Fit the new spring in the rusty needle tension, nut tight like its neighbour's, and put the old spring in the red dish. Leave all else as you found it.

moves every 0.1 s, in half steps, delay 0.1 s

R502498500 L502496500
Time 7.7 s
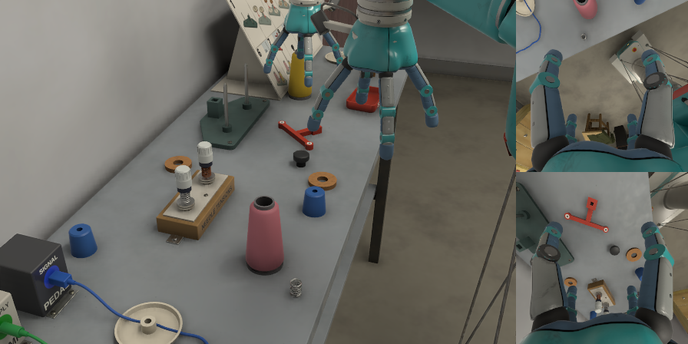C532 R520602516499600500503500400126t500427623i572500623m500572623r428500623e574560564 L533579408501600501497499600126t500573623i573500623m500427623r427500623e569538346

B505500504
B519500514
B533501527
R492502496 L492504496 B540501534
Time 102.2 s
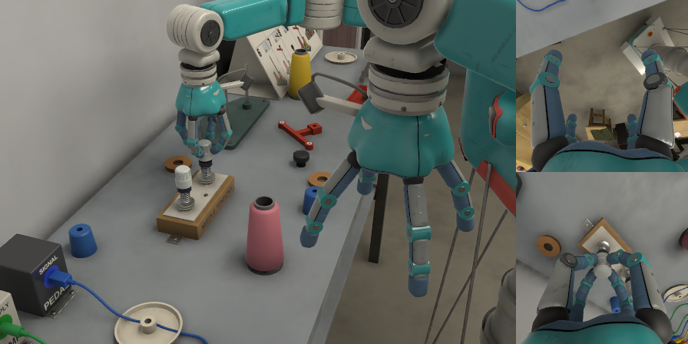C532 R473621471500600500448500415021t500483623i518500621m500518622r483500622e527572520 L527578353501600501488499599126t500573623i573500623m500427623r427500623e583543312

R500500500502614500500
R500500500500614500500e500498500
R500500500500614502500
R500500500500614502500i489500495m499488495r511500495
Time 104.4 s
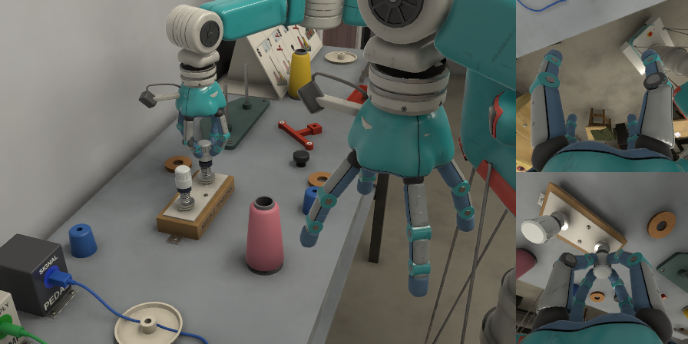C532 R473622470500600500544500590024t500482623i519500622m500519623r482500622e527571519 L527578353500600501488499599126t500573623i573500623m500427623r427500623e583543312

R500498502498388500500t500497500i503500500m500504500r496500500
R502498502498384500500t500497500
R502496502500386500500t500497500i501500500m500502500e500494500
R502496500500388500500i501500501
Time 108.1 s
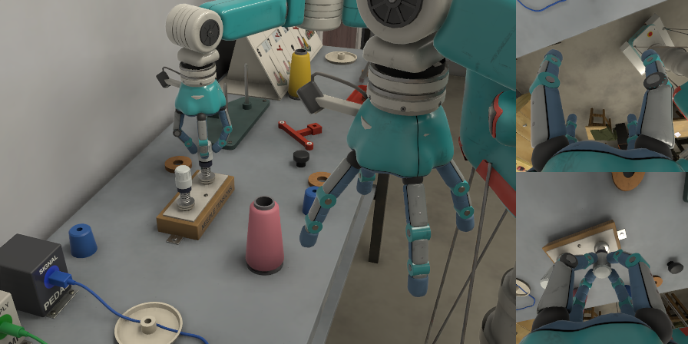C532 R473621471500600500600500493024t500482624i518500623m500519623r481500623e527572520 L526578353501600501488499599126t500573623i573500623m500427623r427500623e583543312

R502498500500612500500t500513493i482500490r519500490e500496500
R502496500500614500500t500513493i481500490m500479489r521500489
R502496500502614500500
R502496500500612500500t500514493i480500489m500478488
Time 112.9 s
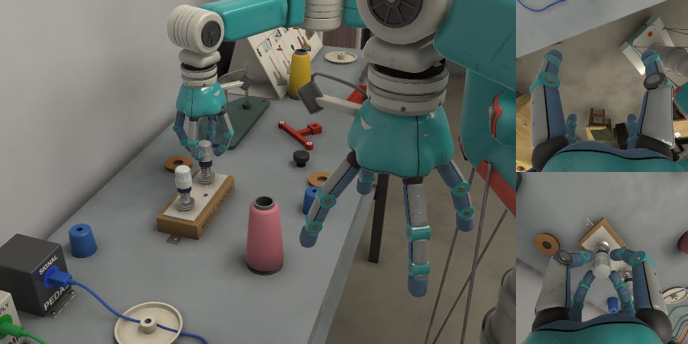C532 R473622470500600500491500400034t500476623i524500623m500524623r476500623e527572520 L526578353501600501488499599126t500573623i573500623m500427623r427500623e583543312

R502496500498386500500
R502498500498386498500
R502498500500386500500
R502496500500386500500
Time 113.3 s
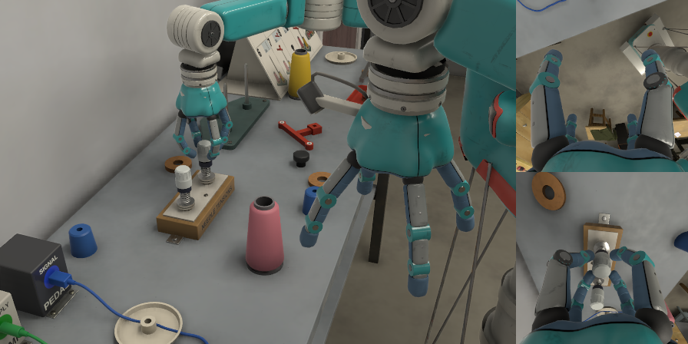C532 R473622470500600500568500426034t500476623i524500623m500524623r476500623e527572520 L526578353501600501488499599126t500573623i573500623m500427623r427500623e583543312

R502496500500386500500e502496502
R500496500500386500500
R500496500500386500500
R502496500498386500500
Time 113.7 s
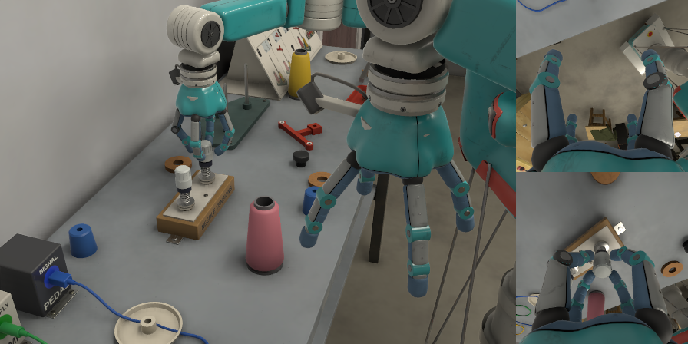C532 R473621470500600500600500501034t500476623i524500623m500524623r476500623e527572519 L526579353501600501488499599126t500573623i573500623m500427623r427500623e583543312

R502498502498394500500
R502498502500434500500
R502496500500474500500
Re502492502
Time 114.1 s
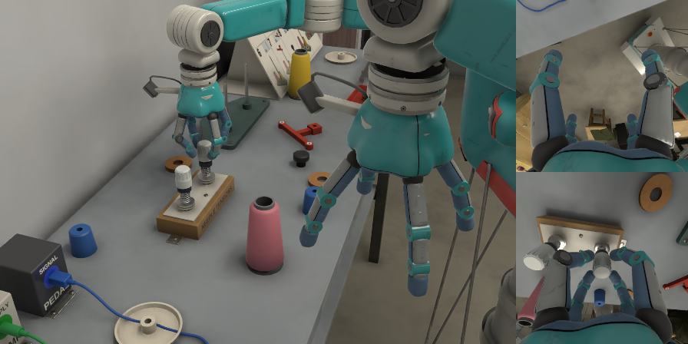C532 R473622470500600500582500558034t500476623i524500623m500524623r476500623e527573520 L526578353500600501488499599126t500573623i573500623m500427623r427500623e583543312

R502496500
hold
Rt500503501i495500500m500496500r504500500
R502498500500502500500t500504501i494500500m500495500r505500500
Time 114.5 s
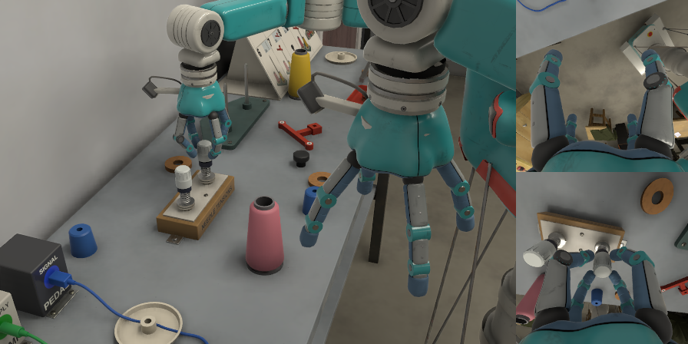C532 R473622470500600500581500559033t500477623i523500623m500523623r477500623e527572520 L526579353501600501488499599126t500573623i573500623m500427623r427500623e583543312

R502498500500504500500t500504500i494500500m500495500
Rt500506500i494500500m500495500r505500500
R502496500500502500500t500506500i499500500m500495500r505500500
R502496500500506500500t500503500i499500499m500499500r505500500
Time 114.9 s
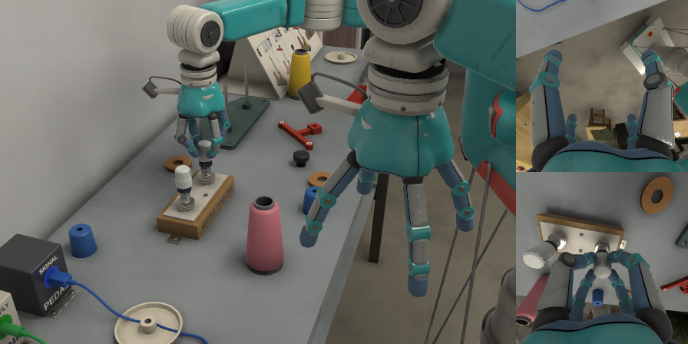C532 R473621470500600500582500557024t500482624i519500624m500519624r482500624e527572520 L526579353501600501488499599126t500573623i573500623m500427623r427500623e583543312

R502498500500516500500t500504497i491500496m500493497r506500497
R502498500500552500500t500511494i481500491m500484492r515500492
R502498500502590500500t500513492i478500488m500480489r518500489
R502496500502608502500t500513493i479500489r517500490
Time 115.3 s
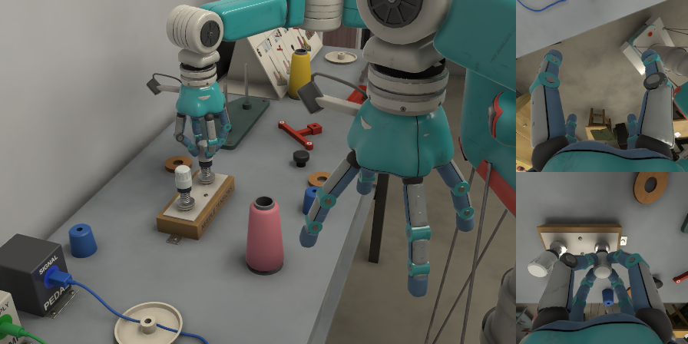C532 R473622470500600500597500524021t500483623i518500623m500518623r483500623e527572519 L526579353501600501488499599126t500573623i573500623m500427623r427500623e583543312

R502496500500612502500e498496500
R502496500500612502500t500512494m500482491
R502496500500614500500r517500491
R502496500500614500500i480500490
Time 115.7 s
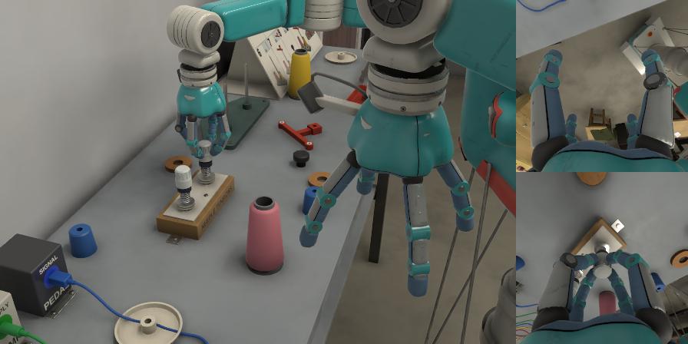C532 R473622470500600500583500445021t500483623i517500623m500517623r483500622e527572520 L526579353501600501488499599126t500573623i573500623m500427623r427500623e583543312

R502496500500614500500t500513493i479500489m500481490r518500490e502496502
R502496500500614500500t500512494i480500490m500482491r517500491
R502496498500614500500t500513493i479500489m501481490r518500490
R502496498502612500500t500512494i480500490m501482491r517500491
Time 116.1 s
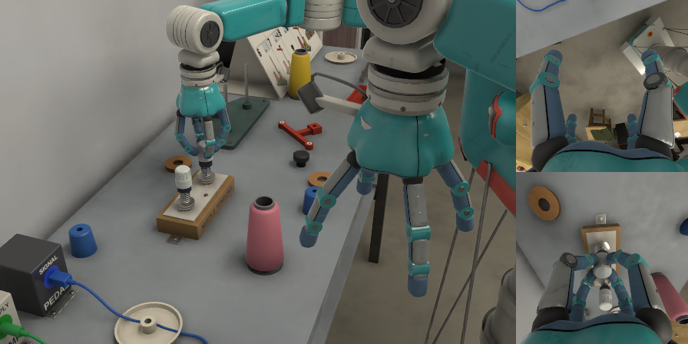C532 R473622471500600500515500401021t500483623i517500623m500517623r483500622e527572520 L526578353501600501488499599126t500573623i573500623m500427623r427500623e583543312

R502496498502612502500t500513493i479500489m501481490r518500490
R502496498500614502500t500515492i477500487m501479488r520500488e502494504
R502496498500614502500t500517491i474500485m501477486r523500487
R502496498500614500500t500517490i473500484m501476485r524500486
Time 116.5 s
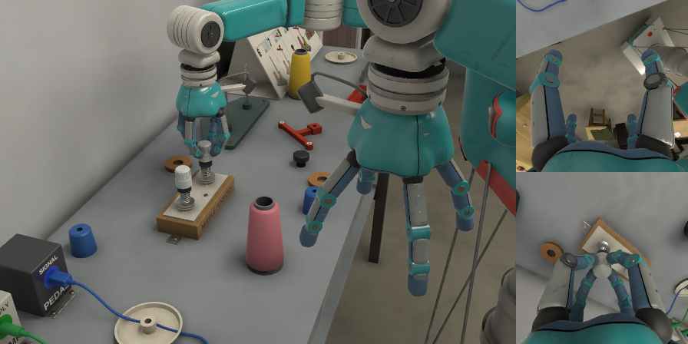C532 R473622471500600500437500422021t500483623i517500623m500517623r483500622e527572520 L526578353500600501488499599126t500573623i573500623m500427623r427500623e583543312

R502496498500612500500i474500484m501476485
R502496498500612500500e500494498
R502496498500614502500
R502496498500614502500
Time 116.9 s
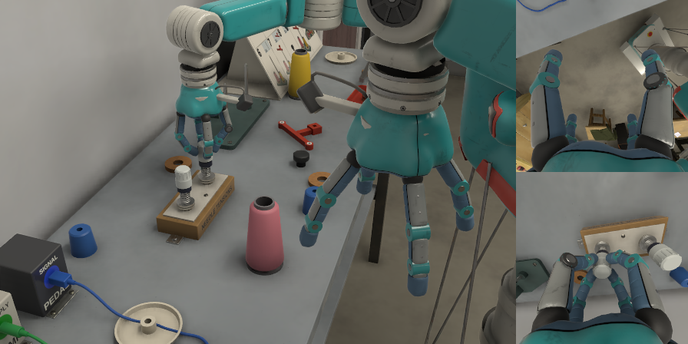C532 R473622471500600500400500494020t500483623i517500623m500517622r483500622e527571520 L526578353500600501488499599126t500573623i573500623m500427623r427500623e583543311

R502496498500614500500
R502496498500614500500
R502496500502614500500e500496498
R502496500500614500500
